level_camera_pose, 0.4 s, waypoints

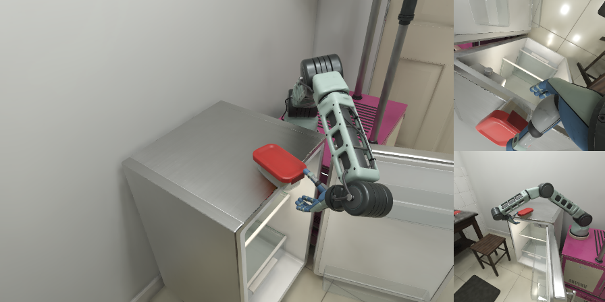R 180 621 637, -56 1 83, 1 100 -1, 81, tips 13 -13 101, 18 92 103, 3 92 104, -10 93 100, -24 91 83. Camera 1504, -4 60 80, 100 7 0
R545655409444501583501600499081t500500500i500500500m500500500r500500500l500500500

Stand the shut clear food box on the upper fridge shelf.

R539654417445501583501600499080i500501500
